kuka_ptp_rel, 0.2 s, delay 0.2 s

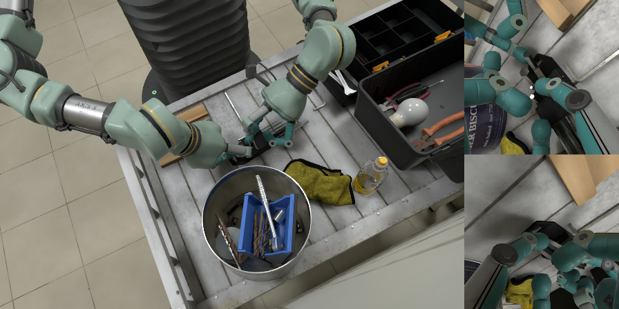R joints 72 30 -81 78 -108 83 87, 555 -88 28, -6 43 -90, -36 83 42, 10, tips 0 0 146, 17 10 108, -17 9 108. L joints 39 11 -30 84 -140 95 168, 551 -31 34, 9 -78 -62, -93 16 -33, 10, tips 0 1 147, 16 -10 108, -16 -10 108. Torso joints 207. Base. Camera 858 -147 643, -43 9 -90, 44 89 -12

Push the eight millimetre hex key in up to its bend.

R: GRIP(10.2)
L: GRIP(15.2)
L: SET_thumb({thumb_x 0.0, thumb_y -1.4, thumb_z 0.0})
